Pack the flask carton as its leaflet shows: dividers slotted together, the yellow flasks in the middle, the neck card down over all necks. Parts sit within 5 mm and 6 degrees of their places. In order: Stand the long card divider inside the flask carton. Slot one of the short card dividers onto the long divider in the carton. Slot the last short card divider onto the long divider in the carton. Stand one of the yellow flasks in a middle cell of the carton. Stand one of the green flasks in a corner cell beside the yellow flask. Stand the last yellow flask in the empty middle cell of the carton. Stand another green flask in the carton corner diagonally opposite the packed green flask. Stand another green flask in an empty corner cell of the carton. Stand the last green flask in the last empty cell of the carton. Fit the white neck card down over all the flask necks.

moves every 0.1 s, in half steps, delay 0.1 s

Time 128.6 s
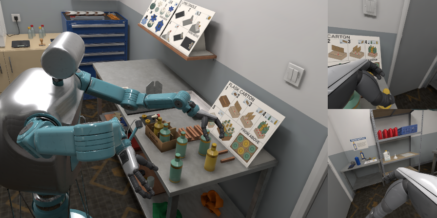C528 R504656419578561491489500401096t515488623i521606624m504606625e466596388 L571667505531568434409500458058t515490625i521417626m505417625e471657558

hold
hold
hold
L503520493t500495500i500504500m500505500
L504538488
L504544488t500495500m500505500
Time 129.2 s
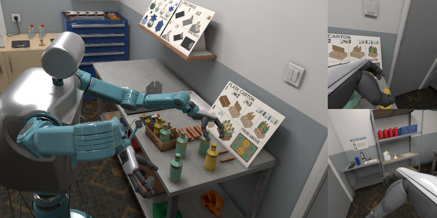C528 R504656420578561491490500401096t515488623i521606624m504606625e466596388 L571668505532568434410500457056t515489625i521418626m505418626e470658557

L503538493t500496500i500506500m500505500e496508498
L501532497t500496500m500505500
L500524500t500496500i500506500m500505500
L500514500t500495500i500507500m500505500
Lt500495500i500507500m500505500
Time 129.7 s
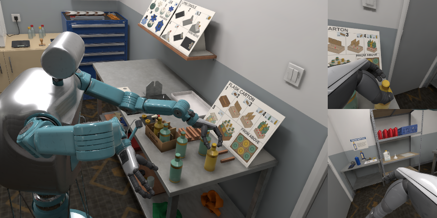C528 R504656420578561491490500401096t515488623i521606624m504606625e466596388 L571678503531568434410500457041t515482625i521426626m505426626e469660556

Lt500495500i500507500m500505500
Lt500495500i500507500m500505500
Lt500494500i500507500m499505500
Lt500494500i500508500m499506500
Lt500494499i500508499m500506499
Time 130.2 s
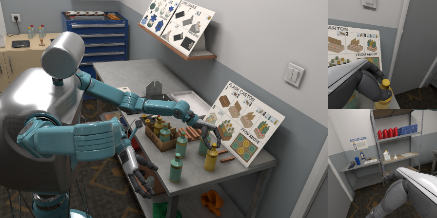C528 R504656419578561491490500401096t515488623i521606624m504606625e466596388 L571678503531568434410500457025t515475625i521436626m504434626e469661556

Lt500494499m500506499
Lt500499500i500502499m500505500
Lm500504500
Lt500493498i500506498m500500499
Lt501486496i500510497m500501498
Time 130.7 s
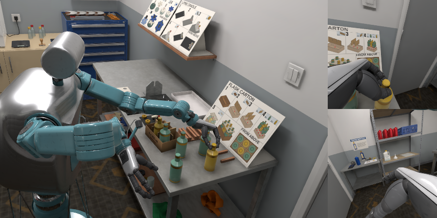C528 R504656420578561491490500401096t515488623i521606624m504606625e466596388 L571678503531568434410500457017t515473625i521440626m504441626e469661556

Lt501481494i499513496m500503498
hold
L500496500m501505498
L497472502t502484495i499513495
L494440506
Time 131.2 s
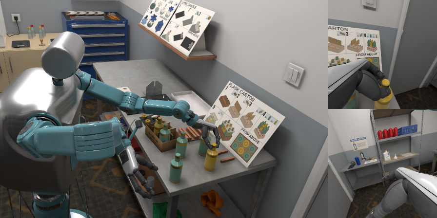C528 R504656419578561491490500401096t515488623i521606624m504606625e466596388 L571678503531568434410500457015t514471624i521441626m504440625e469660556

L485412514503498501500
L477402524506496501500
L467404535506494501500
L460410542504494502500
L452420551505492504500e498474549
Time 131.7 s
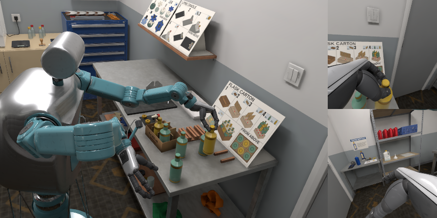C528 R504656419578561492490500401096t515488623i521606624m504606625e466596388 L566655509533570437411501454015t514471624i521442626m505440625e471655561

L445430558507492503500
L439442564508492505500
L435452569508492505500
L432466571508490505500
L429478575508490505500t504483496
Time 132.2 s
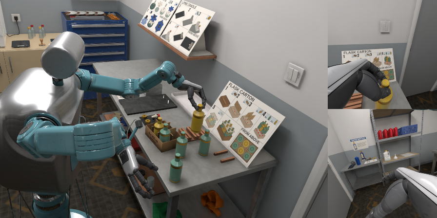C528 R504656419578561492490500401096t515488623i521606624m504606625e466596388 L550639525536575444415502447015t514471624i521442626m505440625e469650575

L427492576509490506500
L429502578509490506500e459504566
L429520575509490506500e452512566
L433534573509490506500e445520563
L443550560506492506500e443528552
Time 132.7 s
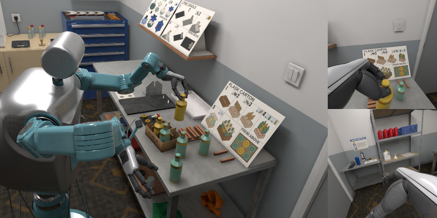C528 R504656420578561492490500401096t515488623i521606624m504606625e466596388 L532640546539580454421503439015t515471625i521442626m505441624e459652591

L458556545506492506500e447528540
L477540524e467518523
L492516510
hold
hold
